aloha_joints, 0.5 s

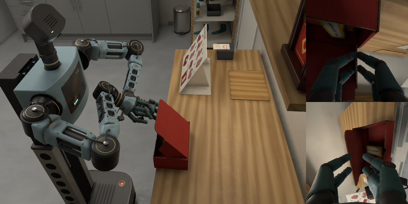R joints 78 22 -90 134 26 -110 -72, 420 -20 247, 80 0 -60, -59 14 -79, 26, tips 18 -21 131, 19 21 131, -19 21 131, -19 -21 131. L joints 71 37 -108 124 0 -89 24, 493 101 134, 87 6 -49, -13 98 -11, 0, tips 19 5 130, 19 -8 130, -19 -7 131, -19 6 130. Torso joints 750. Base. Camera 605 -806 1033, -15 74 -66, 99 13 -8
[1.245, 0.644, -1.890, 2.158, 0.004, -1.549, 0.417, 0.00, 0.019, 0.005, 0.130, 0.019, -0.008, 0.130, -0.019, -0.007, 0.131, -0.019, 0.006, 0.130, 1.353, 0.385, -1.575, 2.346, 0.450, -1.922, -1.265, 0.23, 0.018, -0.021, 0.131, 0.019, 0.021, 0.131, -0.019, 0.021, 0.131, -0.019, -0.021, 0.131, 0.750, 0.000, 0.000, 0.000]

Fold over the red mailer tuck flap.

[1.244, 0.643, -1.891, 2.157, -0.001, -1.550, 0.420, 0.00, 0.019, -0.009, 0.123, 0.019, 0.013, 0.118, -0.019, 0.014, 0.118, -0.019, -0.016, 0.117, 1.374, 0.349, -1.451, 2.102, 0.725, -1.789, -1.526, 0.23, 0.018, -0.021, 0.131, 0.019, 0.021, 0.131, -0.019, 0.021, 0.130, -0.019, -0.021, 0.131, 0.750, 0.000, 0.000, 0.000]
